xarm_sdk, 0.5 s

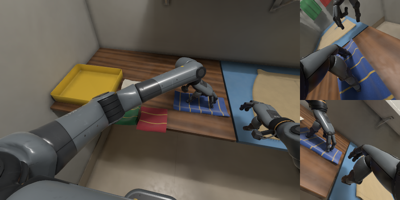R 493 -313 72, 32 5 -95, 95 0 32, 65, tips 16 6 124, 27 87 125, 6 88 125, -13 41 67. L 588 -149 14, 0 -3 -100, -2 100 -3, 96, tips 16 13 121, 29 -104 124, 6 -107 124, -13 -40 67. Base. Head 11 50. Camera 124 15 546, 62 13 -77, 20 -98 0
right.set_servo_cartesian([493.0, -312.6, 72.2, 161.5, -2.8, 90.8])
right.set_gripper_position(576)
right.move_thumb(16.5, 6.0, 123.5)
right.move_index(27.3, 87.4, 125.0)
right.move_middle(5.6, 87.6, 125.0)
right.move_ring(-13.1, 40.5, 66.6)
left.set_servo_cartesian([588.0, -149.0, 14.5, -178.4, -0.1, -179.0])
left.set_gripper_position(850)
left.move_thumb(16.2, 12.8, 121.4)
left.move_index(28.9, -104.4, 124.0)
left.move_middle(5.6, -107.1, 124.3)
left.move_ring(-13.1, -40.2, 67.0)
base.move(0.0, 0.0, 0.0)
head.move(11.4, 50.4)

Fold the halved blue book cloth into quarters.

right.set_servo_cartesian([493.8, -312.7, 71.7, 161.5, -2.8, 90.8])
right.set_gripper_position(578)
right.move_thumb(16.6, 5.7, 123.5)
right.move_index(27.7, 87.6, 125.0)
right.move_middle(5.6, 87.8, 125.0)
right.move_ring(-13.5, 40.5, 65.9)
left.set_servo_cartesian([586.1, -144.1, 9.6, -178.4, -0.7, -168.9])
left.move_thumb(19.0, 11.8, 121.8)
left.move_index(28.7, -106.3, 123.7)
left.move_middle(5.6, -107.2, 124.4)
left.move_ring(-13.2, -40.5, 67.2)
